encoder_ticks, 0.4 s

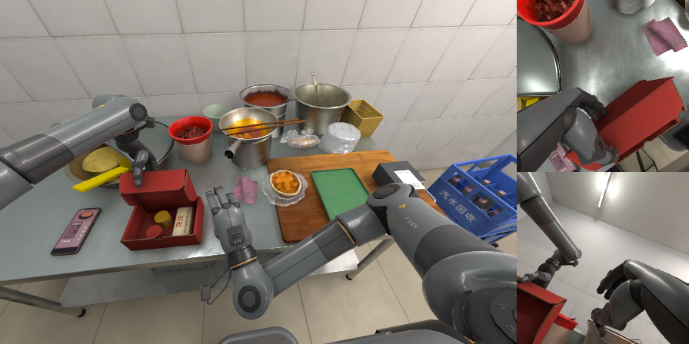R joints 55 35 -106 116 -64 -99 118, 427 59 223, 90 31 -30, 31 -1 95, 26, tips 17 25 124, 25 68 125, 6 68 124, -13 40 67. L joints 66 58 -61 80 91 -99 32, 565 278 176, -75 3 -66, -66 3 75, 58, tips 17 -9 124, 27 -83 125, 6 -83 124, -13 -41 62. Torso joints 671. Base. Head -8 46. Camera 129 -11 627, 69 -10 -72, -14 -99 0
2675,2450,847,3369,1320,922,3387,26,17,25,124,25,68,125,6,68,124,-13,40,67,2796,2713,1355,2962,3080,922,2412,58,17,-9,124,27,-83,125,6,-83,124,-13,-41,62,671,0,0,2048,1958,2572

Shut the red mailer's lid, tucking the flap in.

2675,2450,847,3368,1320,922,3387,26,17,26,124,25,68,125,6,68,124,-13,40,66,2732,2819,1387,3141,3046,1023,2480,43,17,-16,123,27,-83,125,6,-80,124,-13,-41,63,671,0,0,2048,1958,2571
